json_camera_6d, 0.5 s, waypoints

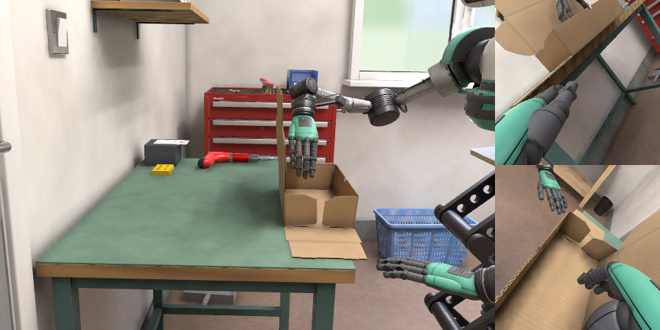R 160 7 1245, -2 97 24, -5 24 -97, 96, tips 15 -11 123, 21 104 125, 4 105 126, -12 104 122, -27 101 104. L 336 272 914, -36 78 51, 63 61 -48, 29, tips 55 -104 74, 27 -143 97, 4 -153 102, -17 -145 97, -40 -122 85. Base. Camera 1152, 2 -97 -22
{"right": {"position": [0.160, 0.007, 1.245], "rotation": [0.999, 0.033, -0.040, -0.046, 0.238, -0.970], "gripper": 0.096, "thumb": [0.015, -0.011, 0.123], "index": [0.021, 0.104, 0.125], "middle": [0.004, 0.105, 0.126], "ring": [-0.012, 0.104, 0.122], "little": [-0.027, 0.101, 0.104]}, "left": {"position": [0.336, 0.272, 0.914], "rotation": [0.682, -0.152, 0.715, 0.634, 0.609, -0.476], "gripper": 0.029, "thumb": [0.055, -0.104, 0.074], "index": [0.027, -0.143, 0.097], "middle": [0.004, -0.153, 0.102], "ring": [-0.017, -0.145, 0.097], "little": [-0.040, -0.122, 0.085]}, "base": [0.000, 0.000, 0.000]}

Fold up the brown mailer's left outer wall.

{"right": {"position": [0.158, 0.076, 1.234], "rotation": [0.998, 0.041, -0.048, -0.056, 0.200, -0.978], "gripper": 0.096, "thumb": [0.015, -0.012, 0.123], "index": [0.021, 0.106, 0.124], "middle": [0.004, 0.105, 0.126], "ring": [-0.012, 0.106, 0.122], "little": [-0.028, 0.104, 0.102]}, "left": {"position": [0.294, 0.268, 0.932], "rotation": [0.661, -0.159, 0.734, 0.653, 0.605, -0.457], "gripper": 0.029, "thumb": [0.055, -0.104, 0.074], "index": [0.027, -0.143, 0.097], "middle": [0.004, -0.153, 0.102], "ring": [-0.017, -0.145, 0.098], "little": [-0.040, -0.122, 0.085]}, "base": [0.000, 0.000, 0.000]}
